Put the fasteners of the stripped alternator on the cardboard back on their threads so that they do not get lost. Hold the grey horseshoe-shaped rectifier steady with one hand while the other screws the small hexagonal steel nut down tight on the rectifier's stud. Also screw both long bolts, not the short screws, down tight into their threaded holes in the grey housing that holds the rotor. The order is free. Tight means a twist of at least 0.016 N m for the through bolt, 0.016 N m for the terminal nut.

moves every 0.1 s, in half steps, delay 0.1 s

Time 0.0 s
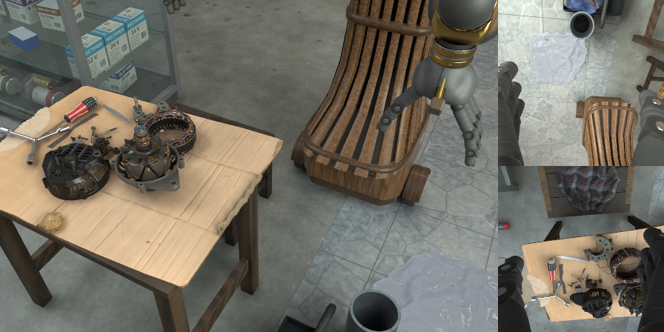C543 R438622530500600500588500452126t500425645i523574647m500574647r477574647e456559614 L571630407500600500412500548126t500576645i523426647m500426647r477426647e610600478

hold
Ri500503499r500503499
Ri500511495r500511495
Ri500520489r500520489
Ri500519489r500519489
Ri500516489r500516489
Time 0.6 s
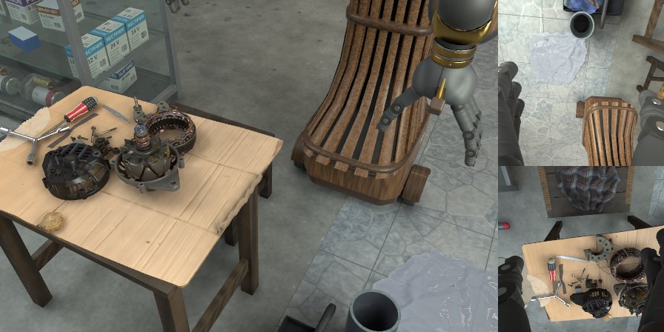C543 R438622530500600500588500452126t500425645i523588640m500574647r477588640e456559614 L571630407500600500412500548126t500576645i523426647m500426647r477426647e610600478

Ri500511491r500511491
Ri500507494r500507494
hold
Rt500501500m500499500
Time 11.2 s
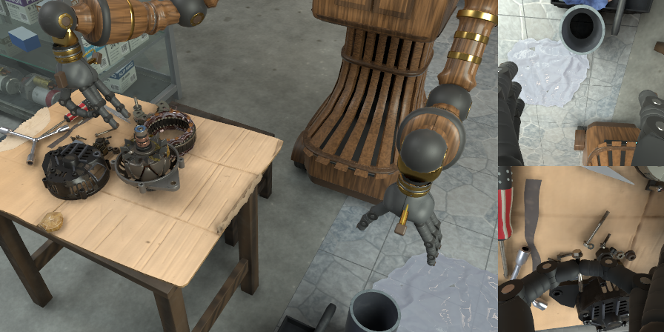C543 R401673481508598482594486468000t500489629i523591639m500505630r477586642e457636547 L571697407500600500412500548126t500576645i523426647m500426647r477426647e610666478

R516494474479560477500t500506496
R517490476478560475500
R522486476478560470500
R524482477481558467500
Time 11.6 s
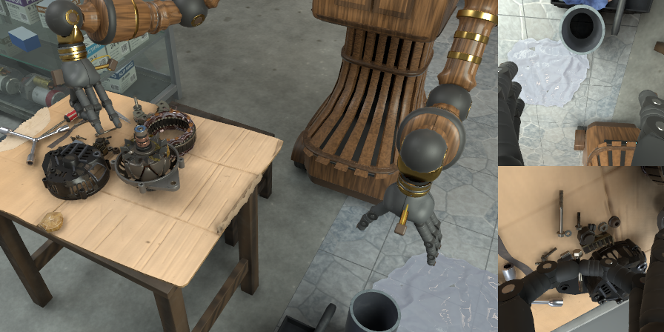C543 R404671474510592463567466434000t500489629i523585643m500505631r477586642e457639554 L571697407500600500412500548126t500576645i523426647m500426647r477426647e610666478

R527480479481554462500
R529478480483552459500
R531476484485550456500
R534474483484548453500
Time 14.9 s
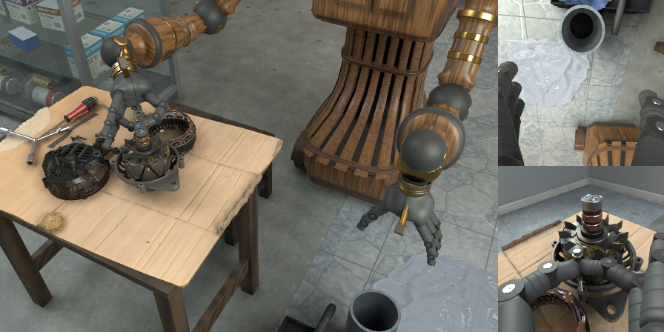C543 R440660454538528412408500461000t500490629i523584643m500505631r477586642e468656574 L571697407500600500412500548126t500576645i523426647m500426647r477426647e610666478

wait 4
R500498500
hold
hold
R500500500
R501502498
R501504498
R500504500
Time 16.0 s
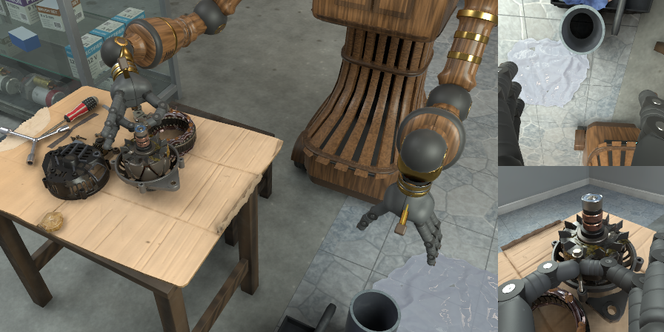C543 R441661454538528412408500461000t500490629i523584643m500505631r477587642e469656574 L571697407500600500412500548126t500576645i523426647m500426647r477426647e610666478

R500502500
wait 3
R500502500
hold
hold
R499502502497500498500
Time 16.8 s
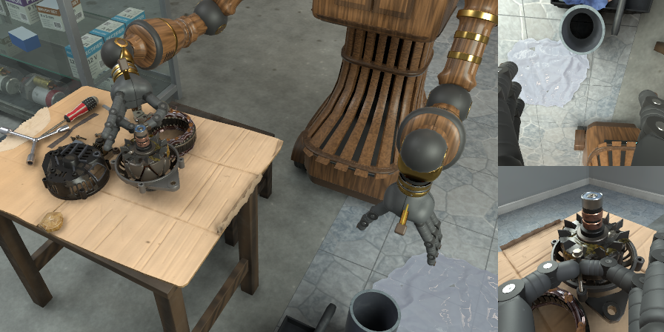C543 R441661454538528412408500461000t500490629i523584643m500505631r477587641e469656574 L571697407500600500412500548126t500576645i523426647m500426647r477426647e610666478

R499502502492500498500
R500502504489500495500
R500500504485500493500
R497500505485500493500
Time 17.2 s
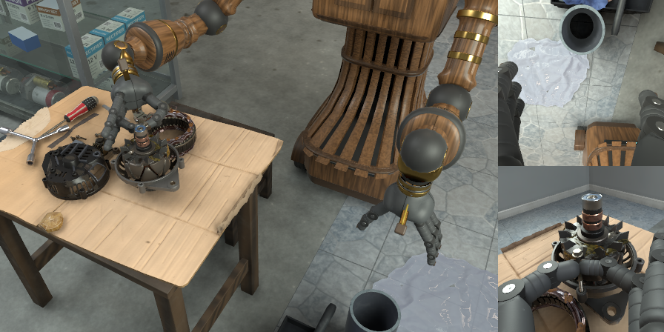C543 R441661454538522410408500460000t500490629i523584643m500505631r477587641e469656575 L571697407500600500412500548126t500576645i523426647m500426647r477426647e610666478

R497500505485500493500
R498500503487500494500
R498500503490500496500
R499500502494500499500
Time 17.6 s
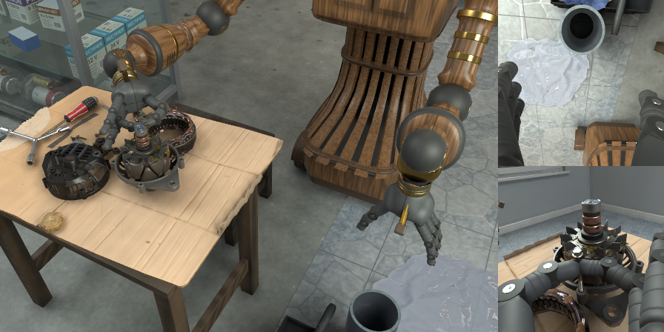C543 R440661455539511409408500460000t500490629i523584643m500505631r477587641e470657575 L571697407500600500412500548126t500576645i523426647m500426647r477426647e610666478

hold
hold
hold
hold
R502500501500506500500
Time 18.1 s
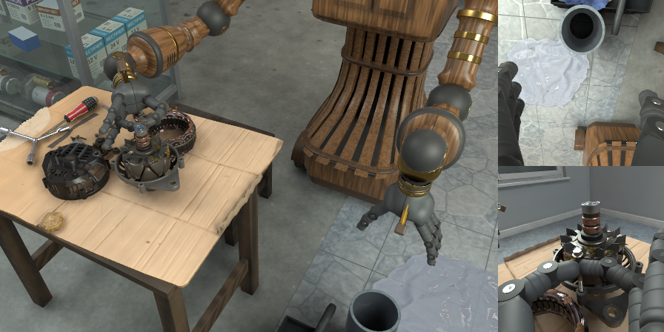C543 R440661455539508408408500460000t500490629i523584643m500505631r477587641e471658575 L571697407500600500412500548126t500576645i523426647m500426647r477426647e610666478

R502500501500514500500
R502500501500520500500
R500500500500524500500
R500500500500526500500
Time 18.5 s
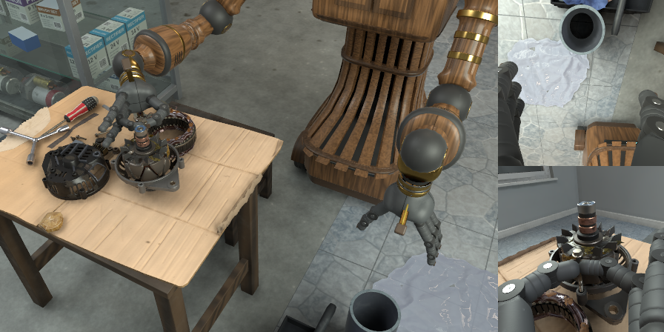C543 R440661455529508405404500471000t500490629i523584643m500505631r477587641e472659580 L571697407500600500412500548126t500576645i523426647m500426647r477426647e610666478

R502500501500526500500
R502502501500526500500
R502502501500526500500
R502502501500522500500
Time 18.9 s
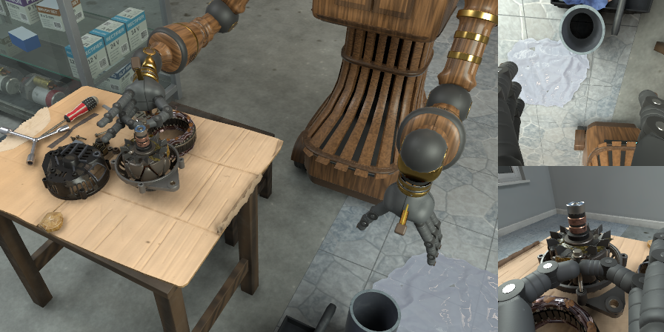C543 R440661455509509401400500491000t500490629i523584643m500505631r477587641e476661587 L571697407500600500412500548126t500576645i523426647m500426647r477426647e610666478

R500500500498516499500
R500500500498508499500
hold
hold
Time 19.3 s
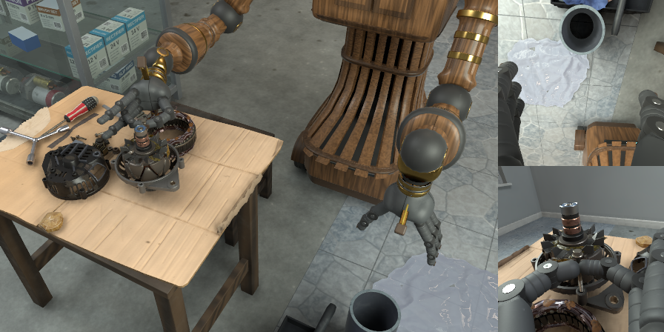C543 R439661456499508400400500501000t500490629i523584643m500505631r477587641e479663589 L571697407500600500412500548126t500576645i523426647m500426647r477426647e610666478

R500502500500494500500
R500500500500488500500
R498500499500480500500
R498500499500476500500
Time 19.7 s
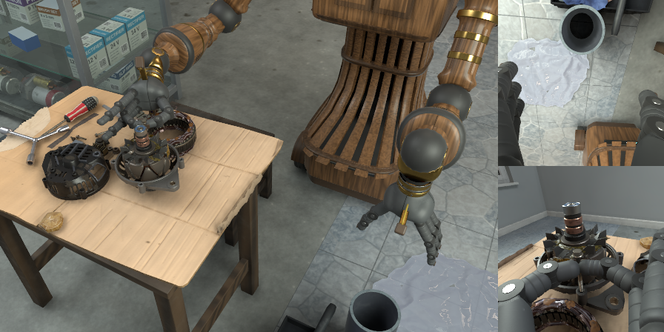C543 R440661455506508400400500494000t500490629i523584643m500505631r477587641e478662589 L571697407500600500412500548126t500576645i523426647m500426647r477426647e610666478

R498500499500474500500
R500500500500474500500
R498500499500474500500
R498500499500474500500
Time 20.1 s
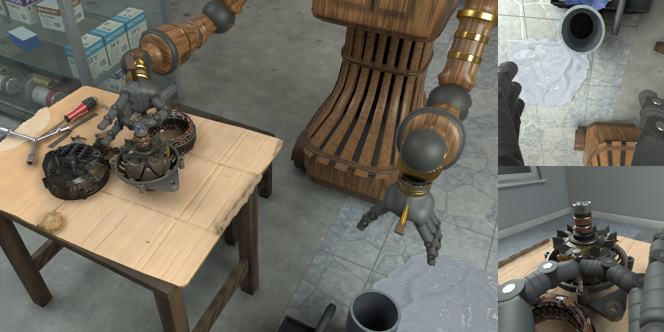C543 R440661455525508404403500475000t500490629i523584643m500505631r477587641e474660583 L571697407500600500412500548126t500576645i523426647m500426647r477426647e610666478

R500500500500478500500
R500500500500484500500
R500500500500492500500
hold
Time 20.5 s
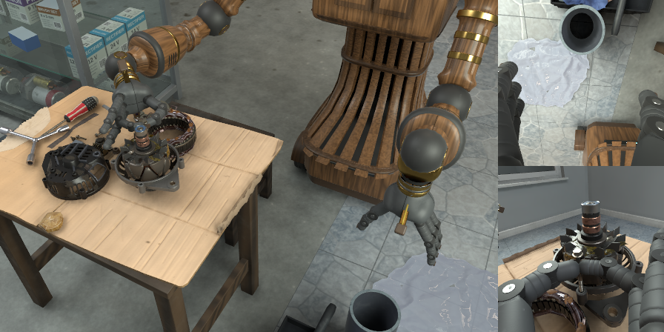C543 R440661455539508408408500461000t500490629i523584643m500505631r477587641e471658576 L571697407500600500412500548126t500576645i523426647m500426647r477426647e610666478

hold
R500500500500506500500
R500500500500514500500
R500500500500520500500
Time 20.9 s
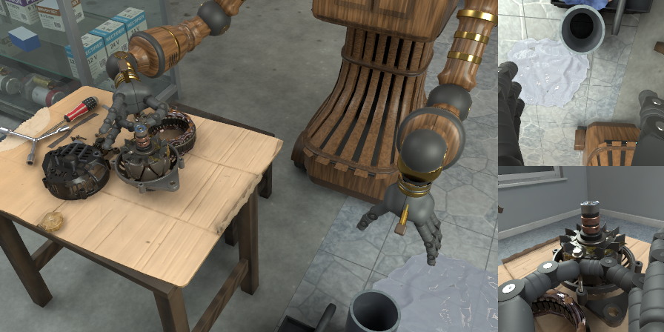C543 R440661455536508407407500464000t500490629i523584643m500505631r477587641e471658577 L571697407500600500412500548126t500576645i523426647m500426647r477426647e610666478

R502500501500524500500
R502500501500526500500
R500502500499526502500
R500502500499526502500
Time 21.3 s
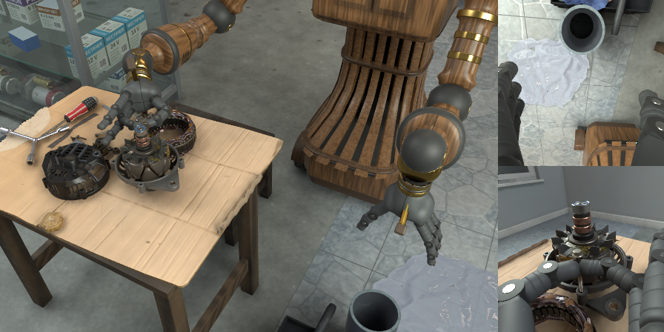C543 R440661455519508402402500481000t500490629i523584643m500505631r477587641e474660584 L571697407500600500412500548126t500576645i523426647m500426647r477426647e610666478

R502502501500526500500
R502502501500522500500
R500500500500516500500
hold
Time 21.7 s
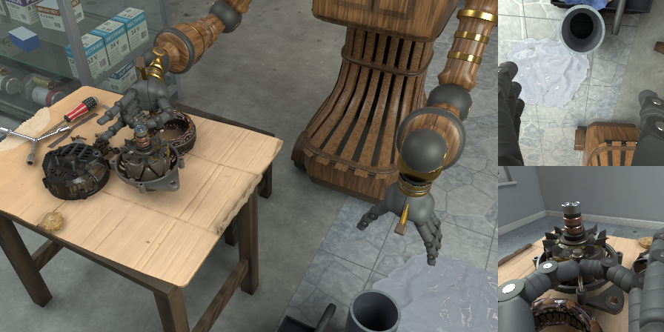C543 R439661455501508400400499498000t500490629i523584643m500505631r477587641e478662589 L571697407500600500412500548126t500576645i523426647m500426647r477426647e610666478

R500500500498504499500
hold
R501500498500500500500
hold
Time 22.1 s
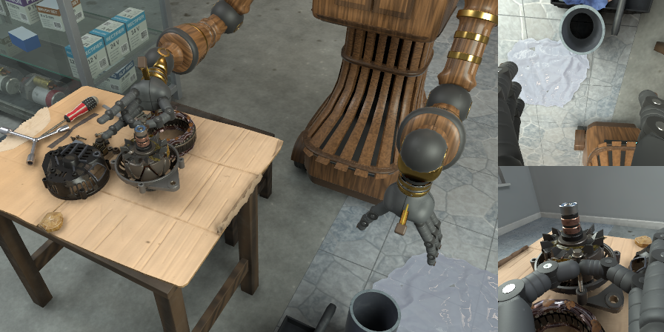C543 R439661456499508400400500501000t500490629i523584643m500505631r477587641e480663589 L571697407500600500412500548126t500576645i523426647m500426647r477426647e610666478

R500500500
hold
R500502500500494500500
R500500500500486500500
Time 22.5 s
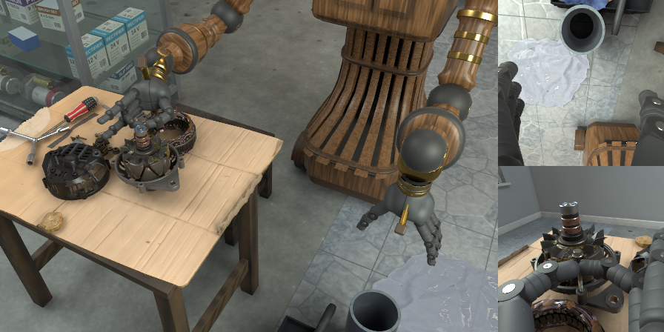C543 R439661455499508400400500501000t500490629i523584643m500505631r477587641e480663589 L571697407500600500412500548126t500576645i523426647m500426647r477426647e610666478

R498500499500480500500
R498500499500476500500
R498500499500474500500
R500500500500474500500
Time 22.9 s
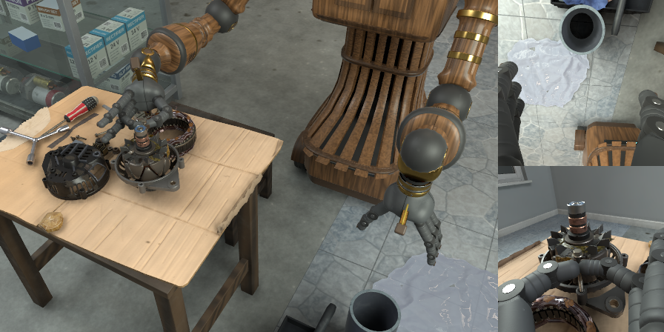C543 R440661455515508402401500485000t500490629i523584643m500505631r477587641e476661586 L571697407500600500412500548126t500576645i523426647m500426647r477426647e610666478

R500500500500474500500
R498500499500474500500
R498500499500478500500
R500500500500484500500
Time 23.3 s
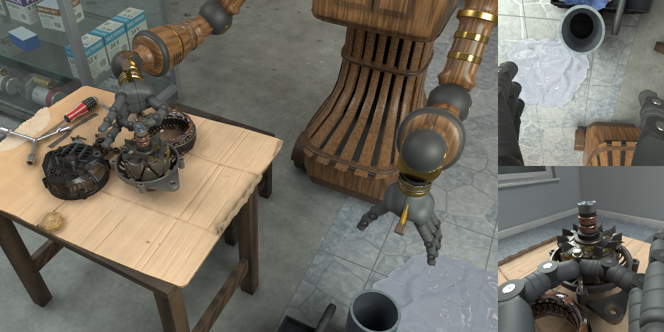C543 R440661455534508406406500466000t500490629i523584643m500505631r477587641e472659579 L571697407500600500412500548126t500576645i523426647m500426647r477426647e610666478

R500500500500490500500
hold
hold
hold
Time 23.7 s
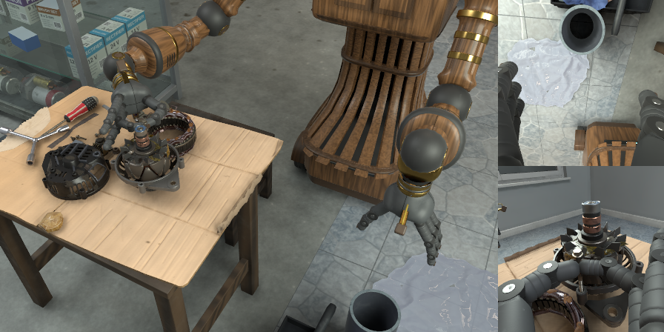C543 R440661455540508409408500460000t500490629i523584643m500505631r477587641e471657575 L571697407500600500412500548126t500576645i523426647m500426647r477426647e610666478

R501500503497506498500
R500502504492512498500
R500502504492516498500
R500502504494520499500
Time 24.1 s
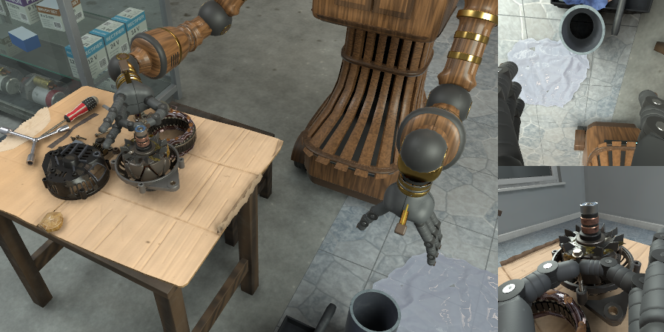C543 R440661456535504406406500465000t500490629i523584643m500505631r477587641e472658578 L571697407500600500412500548126t500576645i523426647m500426647r477426647e610666478

R501502503497524498500
R501502503498526499500
R502502501500526500500
R502502501500526500500
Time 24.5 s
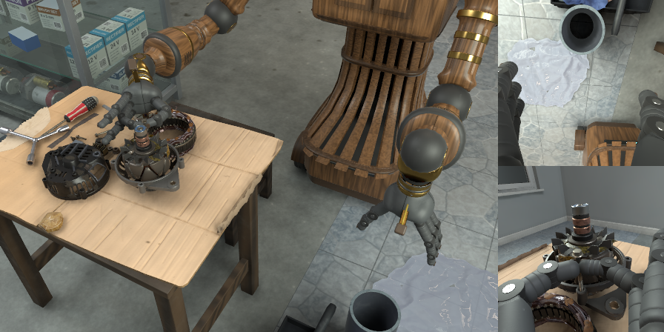C543 R439661456517502402402500483000t500490629i523584643m500505631r477587641e475661585 L571697407500600500412500548126t500576645i523426647m500426647r477426647e610666478

R502502501500522500500
R502502501500516500500
R499502502500510500500
hold
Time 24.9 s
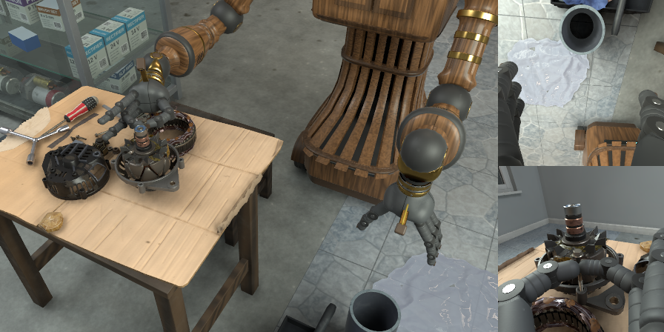C543 R440661456503502400400500497000t500490629i523584643m500505631r477587641e479663589 L571697407500600500412500548126t500576645i523426647m500426647r477426647e610666478

hold
hold
R500502500500494500500
R499502502497488501500
R497502501497482501500
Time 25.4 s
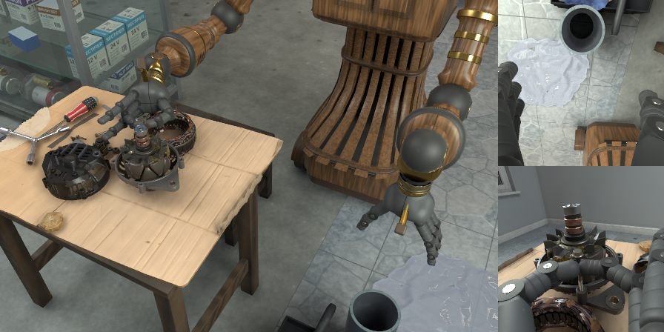C543 R440661456504502400400500496000t500490629i523584643m500505631r477587641e480663589 L571697407500600500412500548126t500576645i523426647m500426647r477426647e610666478

R497504501500478500500
R497502501500476500500
R497502501500476500500
R497502501500476500500
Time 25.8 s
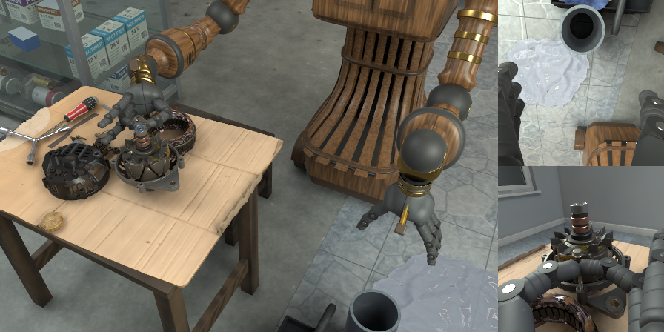C543 R440662456520500402402500480000t500490629i523584643m500505631r477587641e476661585 L571697407500600500412500548126t500576645i523426647m500426647r477426647e610666478

R498504499500476500500
R500504500500480500500
R499502502500484500500
hold
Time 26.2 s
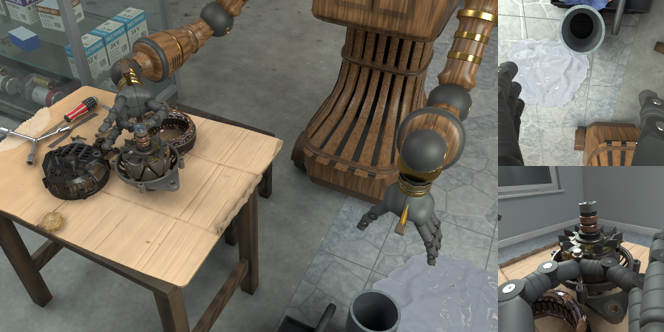C543 R440662456536500407407500464000t500490629i523584643m500505631r477587641e473659577 L571697407500600500412500548126t500576645i523426647m500426647r477426647e610666478

hold
hold
R494502499502492501500
R488502497502486501500
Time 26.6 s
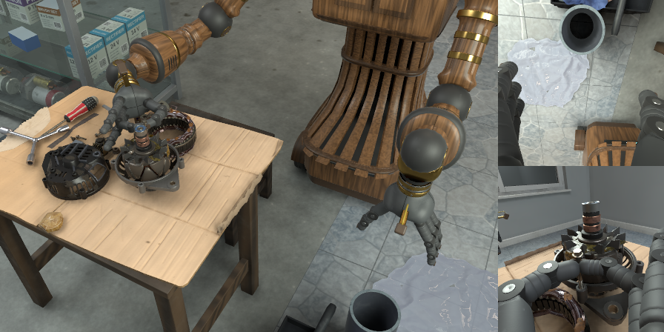C543 R440662456540500408408500460000t500490629i523584643m500505631r477587641e472659575 L571697407500600500412500548126t500576645i523426647m500426647r477426647e610666478

R483502497500482500500
R480502495500476500500
R479502492502474501500
R481504493502476501500
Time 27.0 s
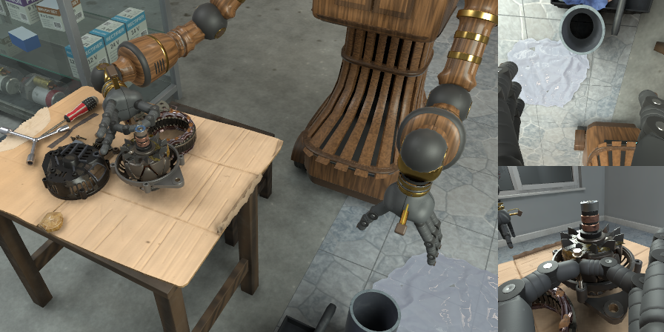C543 R436662456552500415415500448000t500490629i523584643m500505631r477587641e468654564 L571697407500600500412500548126t500576645i523426647m500426647r477426647e610666478

R484502492500480500500
R486502492502482501500
R489502495502484501500
R493500496500488500500
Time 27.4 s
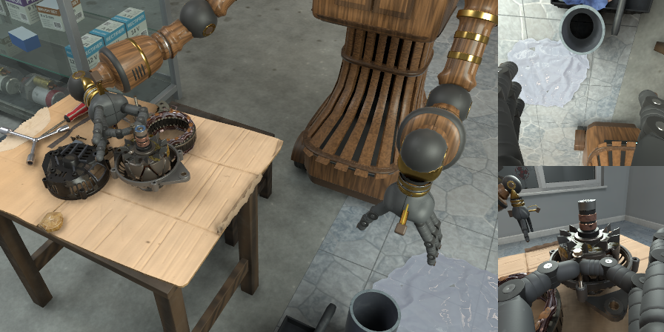C543 R433663454566500425425500434000t500490629i523584643m500505631r477587641e463643546 L571697407500600500412500548126t500576645i523426647m500426647r477426647e610666478

R495500497500492500500
R498500499502496501500
hold
hold
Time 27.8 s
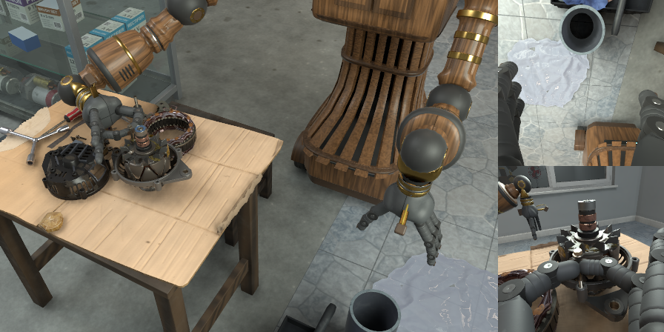C543 R432663453571500429429500429000t500490629i523584643m500505631r477587641e459629535 L571697407500600500412500548126t500576645i523426647m500426647r477426647e610666478

hold
hold
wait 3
R499502502
hold
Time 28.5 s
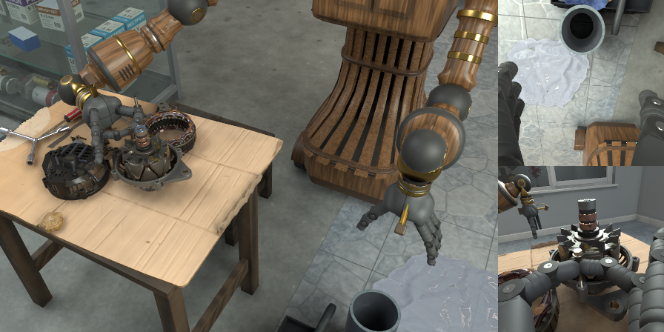C543 R432663453571500429429500429000t500490629i523584643m500505631r477587641e459629536 L571697407500600500412500548126t500576645i523426647m500426647r477426647e610666478

hold
Rt500513490i500504498m500480485r500501499
Rt500505497i500501499m500492496r500501500
Rt500499500i500499500m500501500
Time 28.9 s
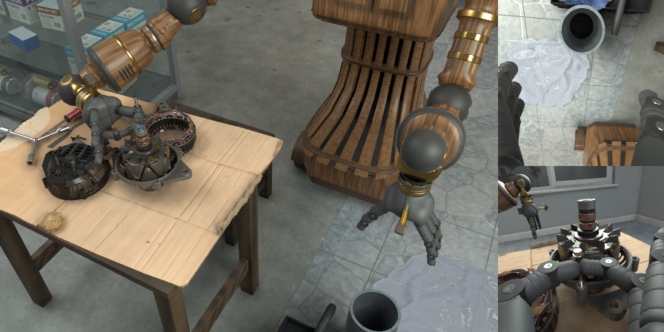C543 R432663453570500429429500430000t500490629i523585643m500505631r477587642e459628535 L571697407500600500412500548126t500576645i523426647m500426647r477426647e610666478

Rt500498500m500502500r500501499
Rt500496500i500497502m500504500
Rt500493500i500502499m500509500r500503498
Rt500490500i500511493m500513499r500510493
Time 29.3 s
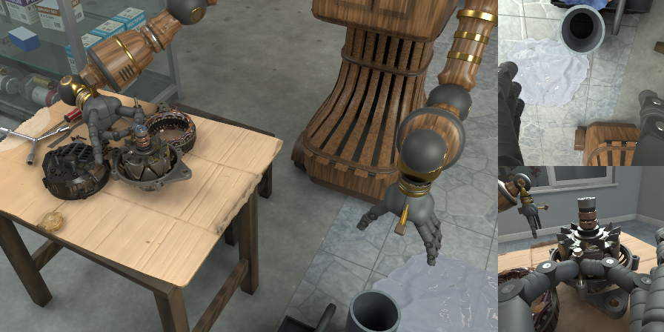C543 R432663454570500429429500430001t500488629i523583643m500507632r477587641e459629535 L571697407500600500412500548126t500576645i523426647m500426647r477426647e610666478

Rt500493499m500510499r500512491
Rt500496500i500510493r500510492
Ri500508494r500507494
Ri500507494r500505496
